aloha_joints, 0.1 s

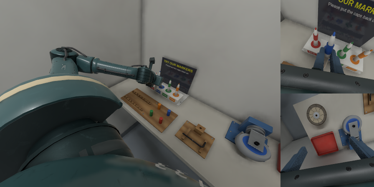R joints 115 37 -100 83 -71 98 -135, 508 -204 266, 0 0 -100, 0 100 0, 110. L joints 76 84 -92 124 25 -58 -100, 494 414 119, 77 26 -58, 30 -95 -2, 15. Torso joints 351. Base. Head 51 41. Camera 82 66 480, 47 59 -66, 78 -62 0
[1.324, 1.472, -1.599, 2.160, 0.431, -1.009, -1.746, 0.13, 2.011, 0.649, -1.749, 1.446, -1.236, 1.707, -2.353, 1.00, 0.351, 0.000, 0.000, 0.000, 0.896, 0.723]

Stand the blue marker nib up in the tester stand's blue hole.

[1.301, 1.404, -1.660, 2.107, 0.148, -1.002, -1.535, 0.00, 2.013, 0.648, -1.748, 1.444, -1.235, 1.709, -2.354, 1.00, 0.349, 0.000, 0.000, 0.000, 0.895, 0.723]
